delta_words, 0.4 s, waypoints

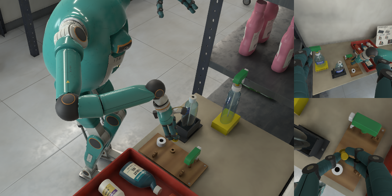R 164 981 868, 39 92 -6, -15 0 -99, 6, tips 0 -12 145, 12 13 146, -12 11 146. L 148 597 1140, 44 42 -79, -86 -5 -50, 126, tips 0 75 145, 12 -74 147, -12 -74 147. Base. Camera 1090, 4 68 74, 100 -6 0

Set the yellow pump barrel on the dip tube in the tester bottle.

R right 11 up 98 away 37 ccw 6 tipleft 2 close 6t500510496i500491497m500492497 L right 0 B500500500
